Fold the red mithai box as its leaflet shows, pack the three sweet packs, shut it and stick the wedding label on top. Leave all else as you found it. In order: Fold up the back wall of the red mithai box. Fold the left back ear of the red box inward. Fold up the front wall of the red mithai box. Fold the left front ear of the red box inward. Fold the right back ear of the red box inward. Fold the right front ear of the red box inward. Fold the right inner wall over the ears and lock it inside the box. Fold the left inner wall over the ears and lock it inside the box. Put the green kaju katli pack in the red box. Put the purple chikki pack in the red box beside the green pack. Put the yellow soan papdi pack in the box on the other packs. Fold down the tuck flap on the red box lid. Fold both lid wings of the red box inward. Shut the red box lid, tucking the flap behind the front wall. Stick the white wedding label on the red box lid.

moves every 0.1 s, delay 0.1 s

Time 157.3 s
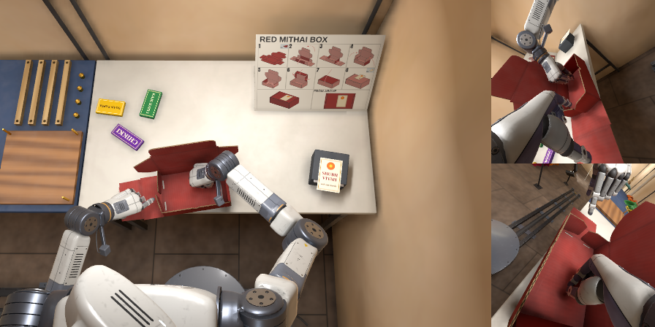C574 R467842331517598503401517502000t515542624i517553626m506543570r490540562l479539555e540779276 L410826310497597525407507463065t515508624i515399625m507456574r490460566l479461560e366793216

L472508479491488488500
L476515476495489487500
Ri500496499 L479522473499489486500
L482526472502488485500e512486458
L482528472503487484500e517487461
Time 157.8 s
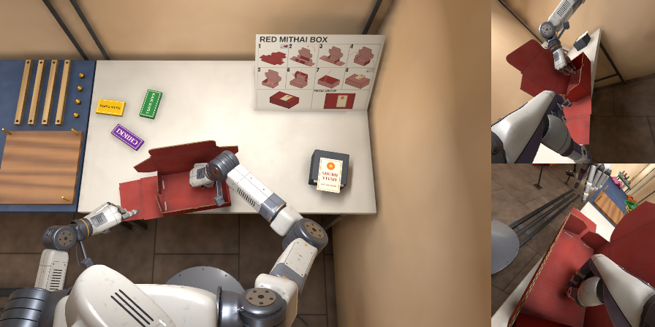C574 R467842331517598503401517502000t515541624i516553626m506543568r490541561l479540555e540779276 L398834297517597518421524444065t515508624i515399625m507456574r490460566l479461560e365786197

Ri501497499 L483528472503487484500e520489468
L484528474503487485500e522492475
L489527480505487486500e526497483
L494527486508488487500e525501491
L499528492510488489500e524505498
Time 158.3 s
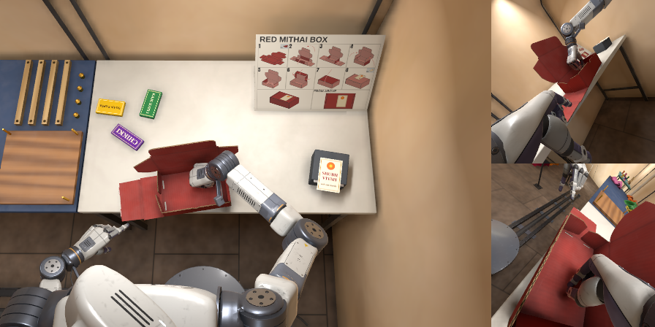C574 R467842331517598503401517502000t515541624i517553626m506543568r490541561l479540555e540779276 L392847287536588530444546432065t515508624i515399625m507456574r490460566l479461560e375783186

L502528497511487490500e524508503
L504527500512487491500e525511508
L505526500512487491500e523511512
L504522501510489492500e517510514
L503517501507492494500e514509513
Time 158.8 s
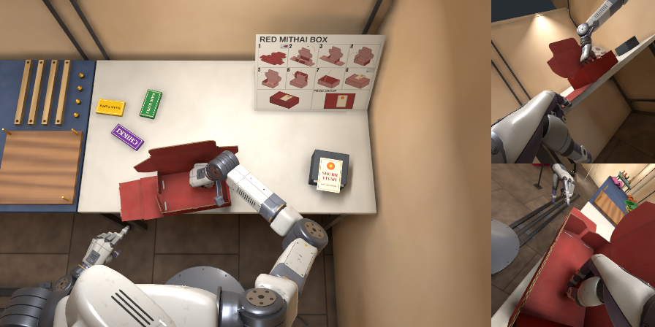C574 R467842331517598503402517502000t515541624i517553626m506543568r490541561l479540555e540779276 L394859287540574553467566433065t515508624i515399625m507456574r490460566l479461560e386787190

L501510501504495497500e509506508
L501504500502498499500
hold
hold
hold
hold
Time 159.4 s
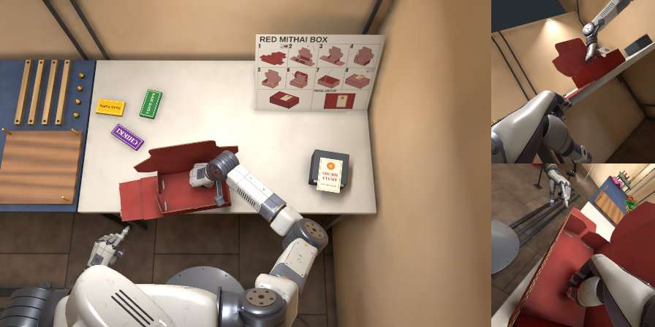C574 R467842331517598503402517502000t515541624i517553626m506543568r490541561l479540555e540779276 L394861287540571558472570434065t515508624i515399625m507456574r490460566l479461560e389789192

hold
R500499500
hold
Rt500503499
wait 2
R501502500 L503490501498501501500e492494491
R502505500 L508480503496502502500e482487482
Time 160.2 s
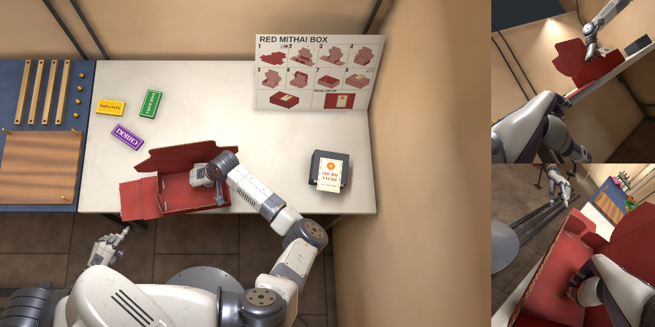C574 R467842331517598503402517502000t515541624i517553626m506543568r490541561l479540555e540779276 L394861287540571558472570434065t515508624i515399625m507456574r490460566l479461560e389789192

R502509500 L516471509494503503500e471483480
R502511500 L524470517493503504500e463485487
R502513501 L531474527493503505500e464492501
R503513501 L535481533494503506500e466500515
R502511501 L536486537495503506500e464506529
